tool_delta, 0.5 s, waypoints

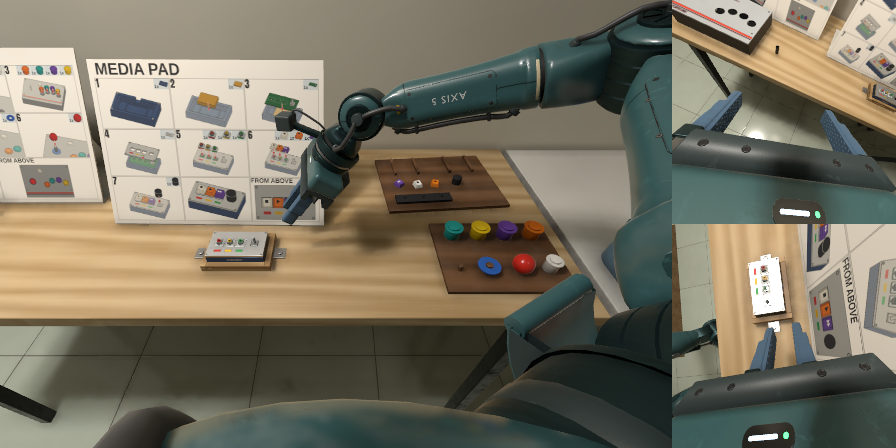R -79 373 407, -57 82 -4, -7 0 100, 24. L -517 250 74, -19 64 74, 97 1 24, 110. Base. Head -29 45. Camera 458, 0 71 71, 100 0 0

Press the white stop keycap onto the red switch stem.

R350559401510493487500 L500500500500500500500 B500500500
